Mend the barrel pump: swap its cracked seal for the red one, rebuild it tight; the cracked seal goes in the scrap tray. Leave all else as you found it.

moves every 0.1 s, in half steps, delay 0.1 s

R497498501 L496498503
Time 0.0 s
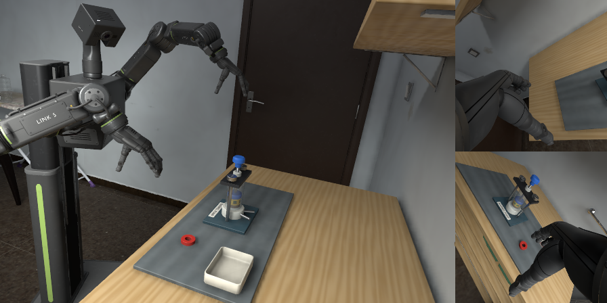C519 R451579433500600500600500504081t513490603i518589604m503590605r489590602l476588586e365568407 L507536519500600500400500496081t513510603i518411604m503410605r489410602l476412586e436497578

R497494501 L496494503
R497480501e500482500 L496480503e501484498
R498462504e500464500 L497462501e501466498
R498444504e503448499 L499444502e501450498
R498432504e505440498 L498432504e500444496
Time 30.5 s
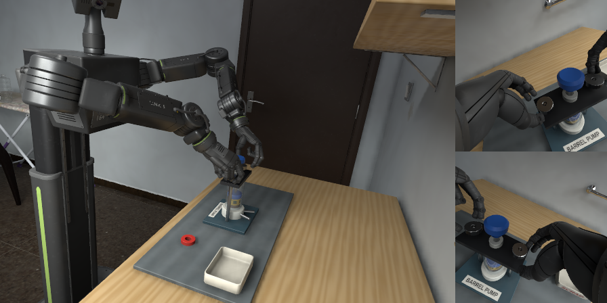C519 R509584446514593535593500464032t513517604i520562605m505561605r492534555l482532550e423524393 L523584474487593465406500535032t513483604i520438605m505439605r491466555l482467550e491515567

R522500548i501496500 L473500456t504497500
R537500524i500495500 L455500478t506492500
R536500492i500499500m500494499 L458500512t505491500
R520498466m500498500e498498499 L473498538t501497500
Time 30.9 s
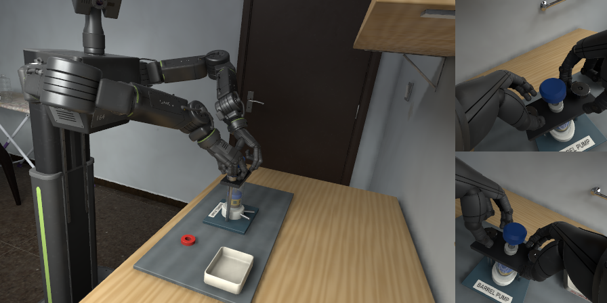C519 R512584453513593535593500464033t513517604i520561605m505563605r492534555l482532550e429524397 L521584467487593465406500535034t512485604i520438605m505439605r491466555l482467550e493516561

R501498451e481494485 L494498554t499500500e492494545
R489498444m500501500 L508498558
R472498454t497503500 L521498545
R455496478t495508500 L536500521i499505499m500505499
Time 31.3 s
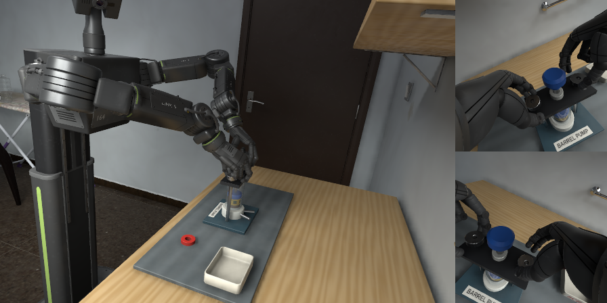C519 R514584447513593535593500464038t517510605i520562605m505561605r492534555l482532550e427524396 L518584474487593465406501535035t513482604i521434606m506435606r491466555l482467550e492516568

R458498512t496509499 L537498490i499507499m500501500
R476498537t499502500 L522500466i499503500
R495500552 L504498450i500500501
R509500559t501499500 L489498444i500499500e507502443
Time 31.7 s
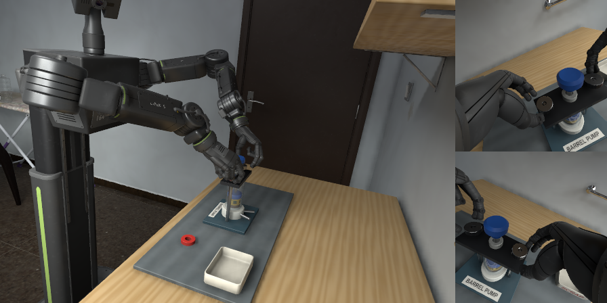C519 R509584446514593535593500464031t511519604i520562605m505562605r492534555l482532550e423524393 L523584474487593465406500535031t513483604i520439605m505439605r491466555l482467550e492516567

R522500548t501499500i500496500 L471500456t504497500e504498457
R537500524i500496500m500496500 L455500478t507492500
R536500492i500499500m500494499 L458500512t505491500
R520498466e498498499 L473498538t501498500
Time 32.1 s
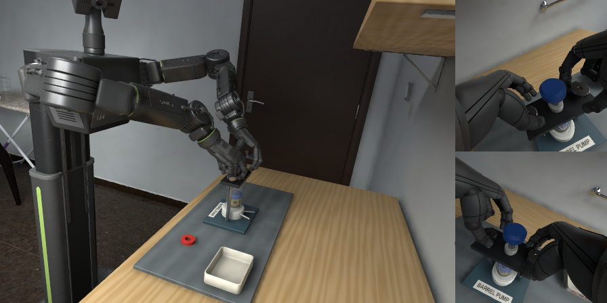C519 R512584453513593535593500464033t512517604i520561605m505563605r492534555l482532550e429524397 L520584467487593465406500535034t512485604i520439605m505439605r491466555l482467550e492516561

R501498451m501500500e481496485 L494498554t499500500
R489496444m500501500e471496478 L508500558
R472498454e467498476 L521500545t499501500
R455498478t495508499 L536500521i499505500m499505499
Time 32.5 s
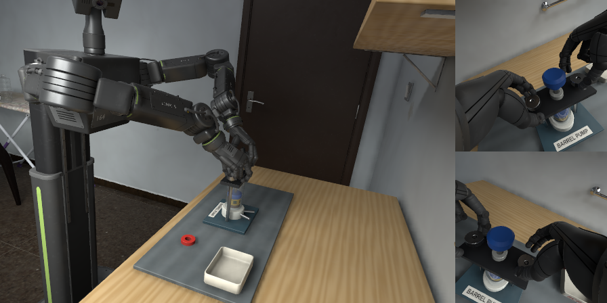C519 R514584447513593535593500464038t516510605i520561605m506561605r492534555l482532550e427524396 L518584474487593465406501535036t513482604i521434605m506434606r491466555l482467550e492516568

R458498512t497509499 L537498490i499507500
R474498536t500502500 L522498466m500501500
R495498552 L504498450i500501500m500499500e507498447
R509500559 L490498443i500499500e507498440
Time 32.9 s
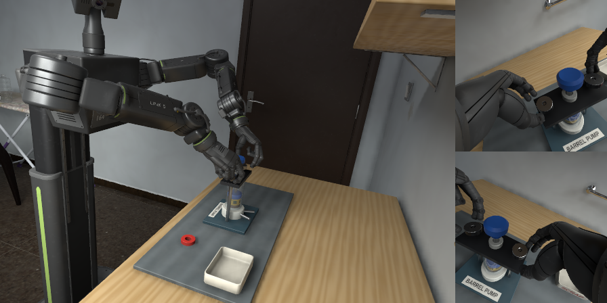C519 R509584446514593535593500464031t512518604i520562605m505562605r492534555l482532550e423524393 L523584474487593465406500535031t513483604i520440605m505439605r491466555l482467550e492516567

R521500550 L473498456t504497500
R537500524i500496500 L456500481t506492500
R536500492m501494500 L458500512t504491500
R522498466 L473498538t501497500
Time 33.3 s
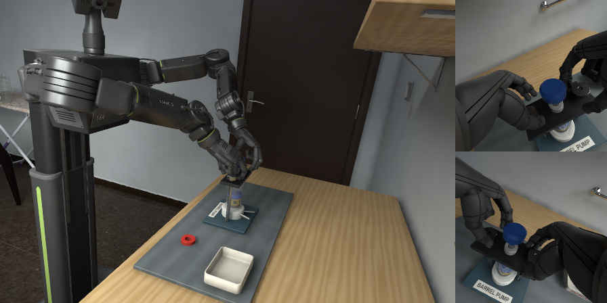C519 R512584453513593535593500464033t512517604i520562605m505564605r492534555l482532550e429524397 L520584467487593465406500535034t512485604i520439606m505438605r491466555l482467550e492515561

R501498451m500499500e481496485 L494498554t499500500
R489498444i500501500 L508498558m500501500
R472498454m500501500 L521500545m500505499
R455498478t495508499 L536500521t500501500m500505499e498496504
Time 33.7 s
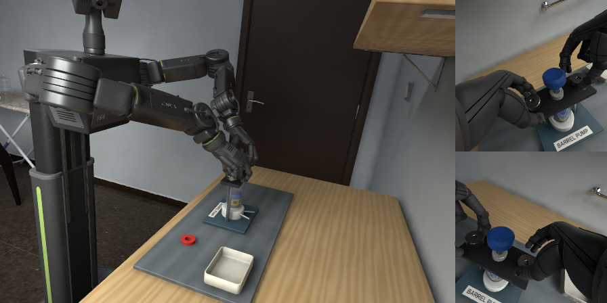C519 R514584447513593535593500464038t517511605i520561606m505561605r492534555l482532550e427524396 L518584474487593465406501535036t513482604i521434606m505435606r491466555l482467550e492516568

R458498512t496508499 L537498490i498507499m500501500
R474498536t499502500 L523498465
R495498552t501500500 L504498450i500501500
R509500559t501499500i500499500 L489498444i501499500
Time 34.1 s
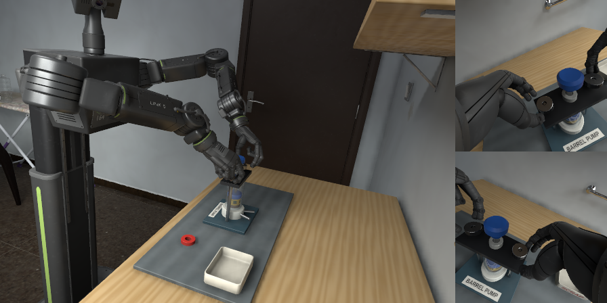C519 R509584446514593535593500464031t511518604i520563606m505562605r492534555l482532550e423524393 L523584474487593465406500535031t513483604i519439605m505439605r491466555l482467550e491515567

R522500548 L473498456
R537500524i500495499m500496499e538496531 L456500481t506492500i500499500
R536500492i500499500m500494499e520496517 L458500512t504491500
R522498466 L473498538t501497500
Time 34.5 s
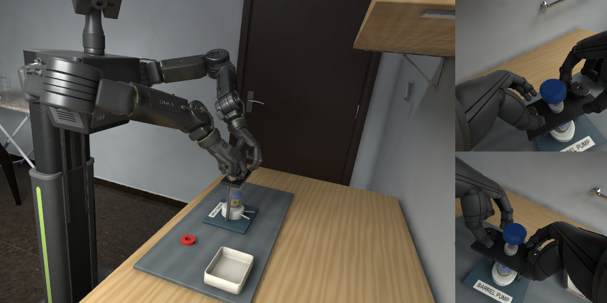C519 R512584453513593535593500464032t512517604i520561605m505563606r492534555l482532550e429524397 L521584467487593465406500535034t512485605i520439605m505439605r491466555l482467550e492516561

R501496451m500499500 L494498554t499500500e493494544
R489498444m500501500 L508498558
R472498454 L521500545
R455498478t495508499 L536500521i499505500m500505499
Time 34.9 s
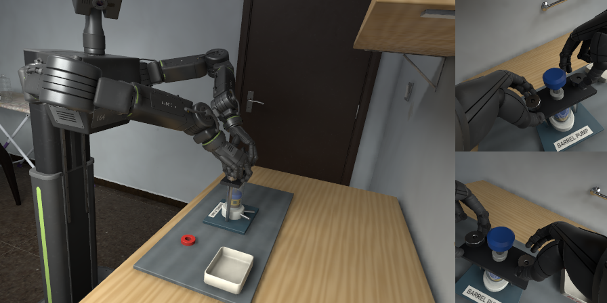C519 R514584447513593535593500464038t516510605i520562606m505561605r492534555l482532550e427524396 L518583474487593465406501535036t513482605i521434606m506435606r491466555l482467550e491515567

R458498512t497508499 L537500490i499507499m500501499
R474498536t500502500 L523498465i500503500
R495498552 L504498450m500499500
R509498559t501499500 L489498444i500499500e507500445
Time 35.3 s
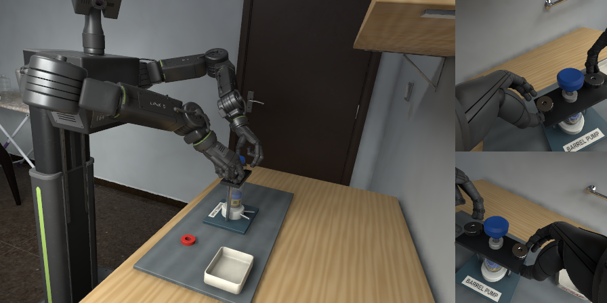C519 R509584446514593535593500464031t512518604i520562606m505562605r492534555l482532550e423524393 L523584474487593465406500535031t513483605i520439605m505439605r491466555l482467550e491515567

R522500548 L473500456e504498457
R537500524i500495499 L455500478t506492500e500496482
R536500492i500499499m500494499 L458498512t505491499
R520498466e498498499 L473498538t501497500
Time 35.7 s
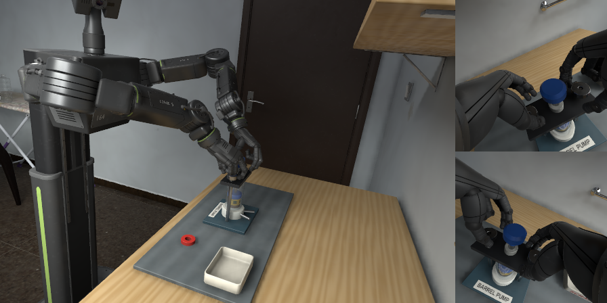C519 R512584453513593535593500464033t512517604i520561605m505564605r492534555l482532550e429524397 L520584467487593465406500535034t512485605i520439605m505438605r491466555l482467550e492515561

R498498452i500501500m500499500e479494484 L498496551t499500500
R481498447 L516498556t499502500
R477498454m500501500 L519500546m499505499
R483498468t495506499 L513500532
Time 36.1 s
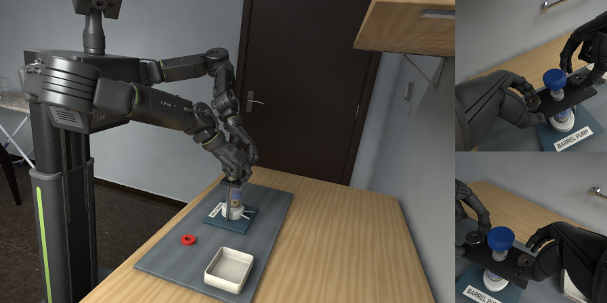C519 R514584447513593535593500464037t516512605i520562605m505561605r492534555l482532550e427524396 L519583473487593465406501535035t513482604i521435606m506435606r491466555l482467550e491515567

Rt498505500 Li499505500m500501500
Rt500501500
Li500501500
Li500499500
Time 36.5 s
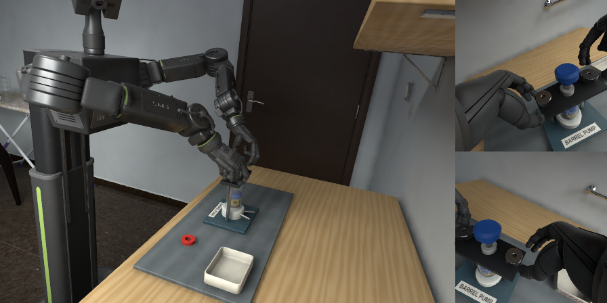C519 R512584443514593535593500464032t512518604i520562605m505562605r492534555l482532550e424524394 L520583477487593465406500535032t513483604i520439606m505439605r491466555l482467550e491515570

Li500499500
R486498504 L506498497
R471498512 L521498491
R469498524 L523500478
R483498541 L513500462
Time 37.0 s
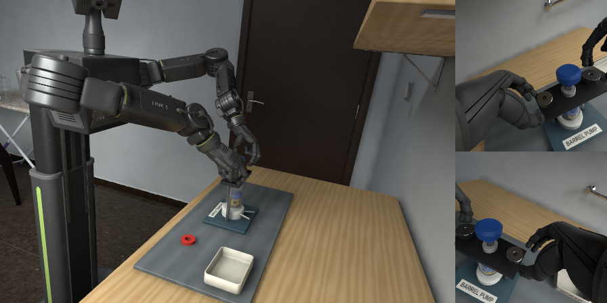C519 R510583444514593535593500464032t512517604i520562605m505562605r492534555l482532550e423524393 L522583477487593465406500535032t513483604i520438605m505439605r491466555l482467550e491515570

R500500552 L497500449e508500446
R511500560 L487500443e507498440
R522500548i501495500 L473500456t504496500
R537500524m501496500 L456500481t505492500
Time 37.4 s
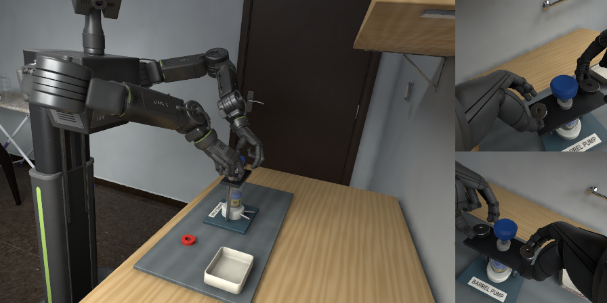C519 R509583450514593535593500464035t512517604i520565605m505565605r492534555l482532550e426524395 L523583470487593465406500535039t509490604i520438605m505439605r491466555l482467550e492515563

R536500492i500499500m501494499 L458498512t503492500
R520498466m500497500e498498499 L473498538t501498500
R501498451m500499500e481496485 L494498554t499500500
R489498444m500501500 L508500558
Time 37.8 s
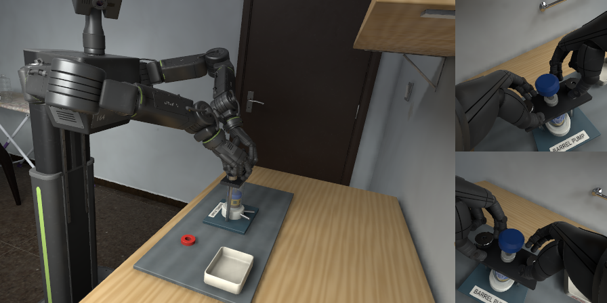C519 R515584451513593535593500464031t513517604i520561605m506561605r492534555l482532550e429524398 L518583469487593465406500535031t513482604i520438605m505438605r491466555l482467550e492514563

R472498454 L521500545t499501500
R455498478t495508500 L536500521i499505499m499505499
R458498512t497508499 L536498492i499507499m500501500e503496477
R476498537t499502500 L522498466
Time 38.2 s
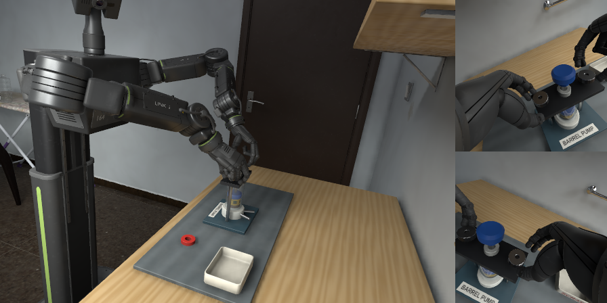C519 R511584444514593535593500464033t513515605i520561605m505562605r492534555l482532550e424524394 L521583476487593465406500535033t512483604i520436606m505438605r491466555l482467550e491515569

R495498552t501500500 L504498450i499500500
R509498559t501499500 L491500443i500499500
R522500548 L473500456t504497500
R536500521t500499500i500496500m500496500e538496531 L457500479t505492500
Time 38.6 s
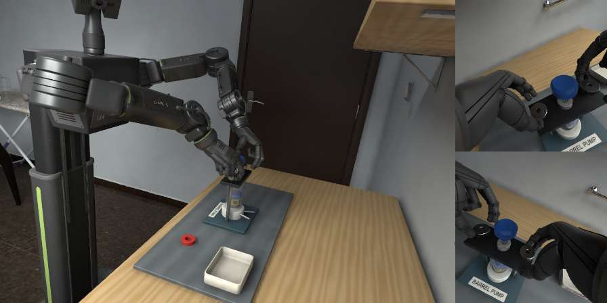C519 R509583450514593535593500464035t512518604i520564605m505566606r492534555l482532550e426524395 L523583470487593465406500535038t509489604i520439605m505439605r491466555l482467550e492514563

R535500489i500499500m500494499 L458500512t503493500
R520498466m500498500 L473498538t501498500e495494536
R503496452 L493498553t499500500
R489498444m500501500 L508498558t499501500
